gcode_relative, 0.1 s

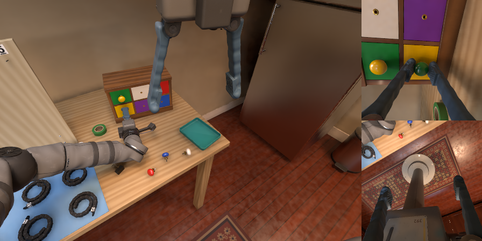R 327 -94 1255, 0 0 -100, 5 -100 0, 124. L 759 98 870, 98 15 -12, -13 6 -99, 26. Camera 100 -18 1430, 70 -16 -70, -22 -98 0

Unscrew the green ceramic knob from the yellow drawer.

T2 G91 G1 X0.4 Y-0.1 Z0.0 A-11.7 B-1.5 C1.5 S15.9
